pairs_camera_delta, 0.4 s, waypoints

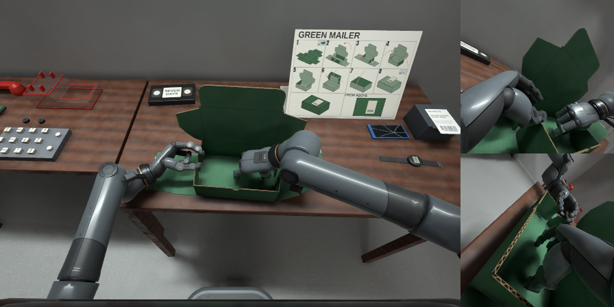R 64 68 713, -1 39 92, -99 -12 4, 45, tips 15 4 123, 27 88 125, 6 44 73, -13 40 65. L -95 16 671, 99 13 10, -8 90 -42, 22, tips 17 -28 124, 25 -64 125, 6 -70 126, -13 -40 67. Base. Head 0 54. Camera 638, 0 -58 -81

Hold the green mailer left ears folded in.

R: position x=+3 y=+7 z=+9 rotation rx=-0.6 ry=+0.1 rz=+0.0 grip=+2 thumb thumb_x=+2 thumb_y=+0 thumb_z=+0 index index_x=+0 index_y=+1 index_z=+0 middle middle_x=+0 middle_y=+0 middle_z=+0 ring ring_x=+0 ring_y=+0 ring_z=+0 | L: position x=+0 y=+4 z=+5 rotation rx=+1.8 ry=+0.2 rz=-0.1 grip=-7 thumb thumb_x=+0 thumb_y=-4 thumb_z=-1 index index_x=+0 index_y=+2 index_z=-1 middle middle_x=+0 middle_y=+5 middle_z=-2 ring ring_x=+0 ring_y=+0 ring_z=-3 | base forward=+0 left=+0 turn_left=+0.0 | head pan=-0.1 tilt=+0.0
